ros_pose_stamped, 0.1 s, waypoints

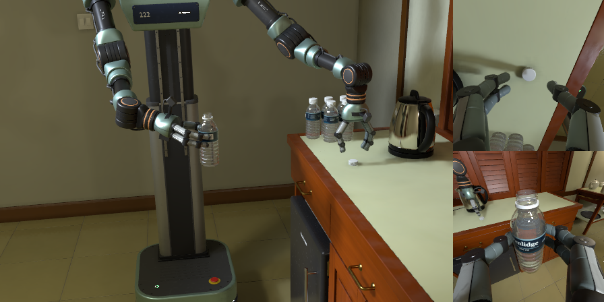R 666 86 190, 33 91 -26, 94 -35 0, 44, tips 0 -30 145, 12 30 146, -12 31 146. L 480 571 62, 0 0 -100, 14 -99 0, 60, tips 0 39 146, 12 -38 147, -12 -38 147. Camera 2090 -8 642, -94 10 -33, 12 99 -4
right_pose: {position: {x: 0.6657, y: 0.0858, z: 0.1899}, orientation: {x: -0.652, y: -0.454, z: -0.497, w: 0.347}}
right_gripper: {position: 0.0441}
right_thumb: {thumb_x: 0.0000, thumb_y: -0.0304, thumb_z: 0.1447}
right_index: {index_x: 0.0115, index_y: 0.0305, index_z: 0.1460}
right_middle: {middle_x: -0.0115, middle_y: 0.0312, middle_z: 0.1461}
left_pose: {position: {x: 0.4800, y: 0.5707, z: 0.0616}, orientation: {x: -0.998, y: -0.068, z: 0.002, w: 0.001}}
left_gripper: {position: 0.0602}
left_thumb: {thumb_x: 0.0000, thumb_y: 0.0394, thumb_z: 0.1455}
left_index: {index_x: 0.0115, index_y: -0.0378, index_z: 0.1466}
left_middle: {middle_x: -0.0115, middle_y: -0.0379, middle_z: 0.1468}

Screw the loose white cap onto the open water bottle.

right_pose: {position: {x: 0.6663, y: 0.0858, z: 0.1898}, orientation: {x: -0.648, y: -0.458, z: -0.498, w: 0.350}}
right_gripper: {position: 0.0292}
right_thumb: {thumb_x: 0.0000, thumb_y: 0.0002, thumb_z: 0.1329}
right_index: {index_x: 0.0115, index_y: 0.0070, index_z: 0.1387}
right_middle: {middle_x: -0.0115, middle_y: 0.0067, middle_z: 0.1388}
left_pose: {position: {x: 0.4818, y: 0.5685, z: 0.0616}, orientation: {x: -0.998, y: -0.068, z: 0.001, w: 0.001}}
left_gripper: {position: 0.0604}
left_thumb: {thumb_x: 0.0000, thumb_y: 0.0394, thumb_z: 0.1456}
left_index: {index_x: 0.0115, index_y: -0.0381, index_z: 0.1466}
left_middle: {middle_x: -0.0115, middle_y: -0.0382, middle_z: 0.1469}
